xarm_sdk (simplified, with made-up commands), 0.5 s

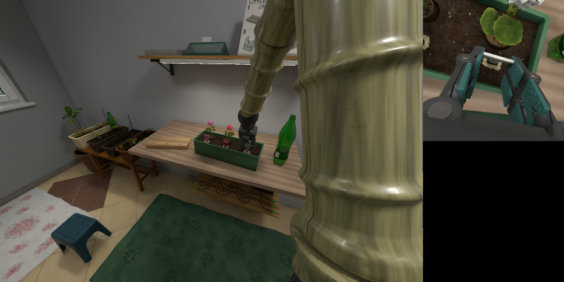R 622 -532 153, 26 -36 -90, -81 -59 0, 37. Base. Head -28 31. Camera 129 -42 578, 76 -40 -52, -47 -88 0
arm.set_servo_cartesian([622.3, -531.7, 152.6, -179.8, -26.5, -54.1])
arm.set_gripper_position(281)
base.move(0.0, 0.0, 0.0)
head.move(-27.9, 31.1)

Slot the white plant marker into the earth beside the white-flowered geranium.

arm.set_servo_cartesian([622.5, -532.0, 136.1, -179.8, -25.9, -54.1])
arm.set_gripper_position(244)
head.move(-27.8, 31.1)
